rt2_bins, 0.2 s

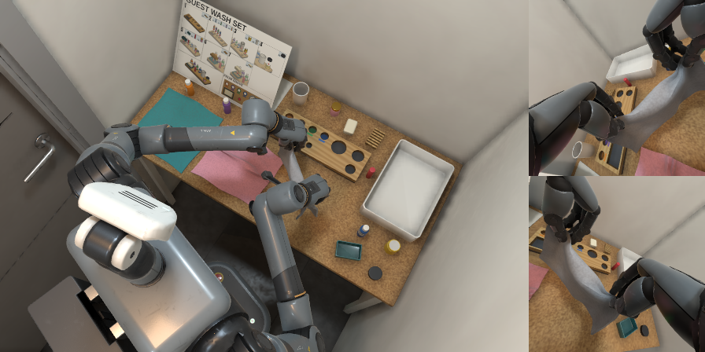R 481 4 217, -1 0 -100, 100 -9 -1, 3, tips 15 37 123, 24 56 125, 6 57 125, -13 51 121. L 545 150 215, 0 1 -100, -84 54 0, 0, tips 18 -40 122, 24 -57 125, 6 -56 125, -13 -49 120. Base. Camera 123 -220 1408, 23 27 -93, 76 -64 0

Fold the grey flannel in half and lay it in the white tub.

0 119 137 131 129 128 114 255 128 128 128 128 128 128 128 128 128 128 128 128 129 132 131 127 128 111 255 128 128 128 128 128 128 128 128 128 128 128 128 128 128 128
